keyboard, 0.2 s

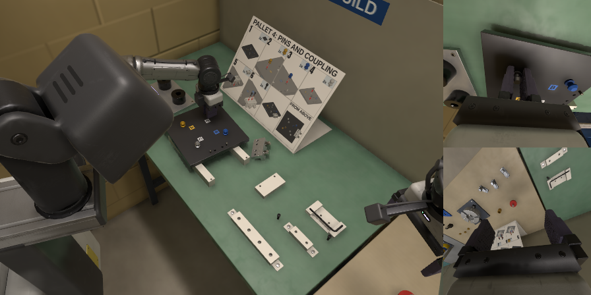R 316 502 228, 0 100 0, -26 0 96, 94. L -43 784 825, 0 100 0, 53 0 -85, 15. Base. Camera 847, 0 77 64, 100 0 0

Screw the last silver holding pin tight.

L> z15
